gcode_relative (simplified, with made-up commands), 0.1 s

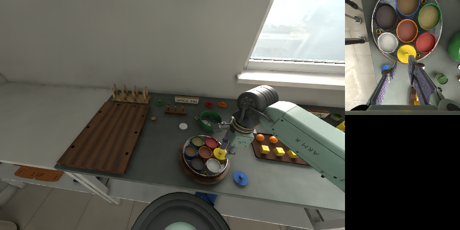R 524 -165 101, 0 0 -100, 100 1 0, 28. Base. Camera 237 12 552, 70 10 -70, 14 -99 0

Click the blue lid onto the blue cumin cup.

G91 G1 X-12.0 Y-15.4 Z-5.8
